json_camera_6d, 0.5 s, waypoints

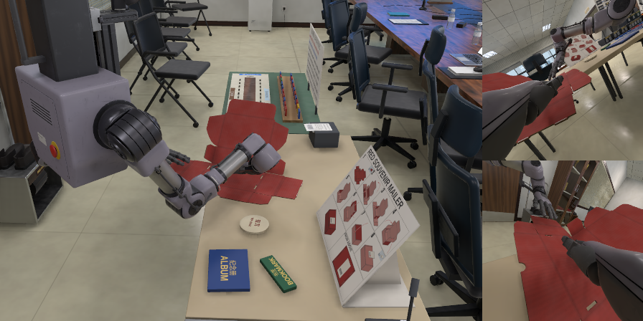R -14 101 1648, -23 85 48, -40 -53 74, 21, tips 55 104 75, 30 141 100, 5 138 116, -20 145 98, -44 123 84. L -300 50 1790, 34 91 22, -89 25 38, 28, tips 55 -104 75, 30 -141 101, 5 -154 101, -20 -145 97, -44 -120 88. Base. Camera 1664, 1 -88 -47
{"right": {"position": [-0.014, 0.101, 1.648], "rotation": [-0.885, 0.019, -0.465, -0.402, -0.534, 0.744], "gripper": 0.021, "thumb": [0.055, 0.104, 0.075], "index": [0.030, 0.141, 0.100], "middle": [0.005, 0.138, 0.116], "ring": [-0.020, 0.145, 0.098], "little": [-0.044, 0.123, 0.084]}, "left": {"position": [-0.300, 0.050, 1.790], "rotation": [-0.291, 0.325, -0.900, -0.892, 0.247, 0.378], "gripper": 0.028, "thumb": [0.055, -0.104, 0.075], "index": [0.030, -0.141, 0.101], "middle": [0.005, -0.154, 0.101], "ring": [-0.020, -0.145, 0.097], "little": [-0.044, -0.120, 0.088]}, "base": [0.000, 0.000, 0.000]}

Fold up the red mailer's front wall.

{"right": {"position": [-0.020, 0.071, 1.647], "rotation": [-0.885, -0.291, -0.363, -0.244, -0.375, 0.894], "gripper": 0.029, "thumb": [0.055, 0.104, 0.075], "index": [0.030, 0.143, 0.098], "middle": [0.005, 0.153, 0.102], "ring": [-0.020, 0.144, 0.099], "little": [-0.044, 0.124, 0.084]}, "left": {"position": [-0.384, 0.102, 1.723], "rotation": [-0.249, 0.451, -0.857, -0.862, 0.301, 0.408], "gripper": 0.028, "thumb": [0.055, -0.104, 0.075], "index": [0.030, -0.144, 0.096], "middle": [0.005, -0.154, 0.102], "ring": [-0.020, -0.146, 0.096], "little": [-0.045, -0.122, 0.084]}, "base": [0.000, 0.000, 0.000]}
